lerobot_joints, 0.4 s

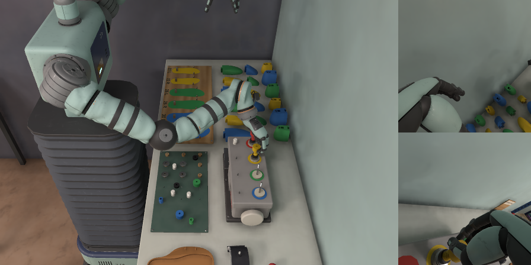R joints 55 17 -33 67 49 -126 128, 598 -181 1016, 0 -1 -100, 59 -81 1, 5, tips 28 37 99, 19 54 105, 4 55 106. L joints 112 66 -75 107 118 -100 98, 471 144 1348, 0 0 -100, -100 0 0, 81, tips 13 10 103, 18 -89 104, 3 -90 105. Torso joints 380. Base. Camera 411 -997 1873, -1 72 -70, 100 1 0
{"right_j1.pos": 54.9, "right_j2.pos": 17.0, "right_j3.pos": -33.2, "right_j4.pos": 66.5, "right_j5.pos": 49.1, "right_j6.pos": -126.0, "right_j7.pos": 128.0, "right_grip.pos": 6, "right_thumb_x.pos": 28.4, "right_thumb_y.pos": 36.8, "right_thumb_z.pos": 98.5, "right_index_x.pos": 19.2, "right_index_y.pos": 53.7, "right_index_z.pos": 105.0, "right_middle_x.pos": 3.6, "right_middle_y.pos": 55.5, "right_middle_z.pos": 105.7, "left_j1.pos": 112.0, "left_j2.pos": 66.1, "left_j3.pos": -75.2, "left_j4.pos": 106.8, "left_j5.pos": 118.0, "left_j6.pos": -100.5, "left_j7.pos": 97.8, "left_grip.pos": 100, "left_thumb_x.pos": 12.7, "left_thumb_y.pos": 10.3, "left_thumb_z.pos": 103.3, "left_index_x.pos": 17.8, "left_index_y.pos": -89.0, "left_index_z.pos": 104.3, "left_middle_x.pos": 3.4, "left_middle_y.pos": -89.5, "left_middle_z.pos": 105.3, "t1.pos": 379.7, "forward.pos": 0.0, "left.pos": 0.0, "turn_left.pos": 0.0}

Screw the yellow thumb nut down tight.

{"right_j1.pos": 53.8, "right_j2.pos": 18.4, "right_j3.pos": -32.3, "right_j4.pos": 71.0, "right_j5.pos": 50.6, "right_j6.pos": -127.1, "right_j7.pos": 125.1, "right_grip.pos": 59, "right_thumb_x.pos": 10.6, "right_thumb_y.pos": 7.3, "right_thumb_z.pos": 104.7, "right_index_x.pos": 19.3, "right_index_y.pos": 67.1, "right_index_z.pos": 105.1, "right_middle_x.pos": 5.6, "right_middle_y.pos": 66.0, "right_middle_z.pos": 105.7, "left_j1.pos": 111.8, "left_j2.pos": 65.9, "left_j3.pos": -75.2, "left_j4.pos": 106.5, "left_j5.pos": 117.9, "left_j6.pos": -100.4, "left_j7.pos": 97.5, "left_grip.pos": 100, "left_thumb_x.pos": 12.7, "left_thumb_y.pos": 10.3, "left_thumb_z.pos": 103.3, "left_index_x.pos": 17.8, "left_index_y.pos": -89.0, "left_index_z.pos": 104.3, "left_middle_x.pos": 3.4, "left_middle_y.pos": -89.5, "left_middle_z.pos": 105.3, "t1.pos": 379.5, "forward.pos": 0.1, "left.pos": 0.0, "turn_left.pos": 0.0}
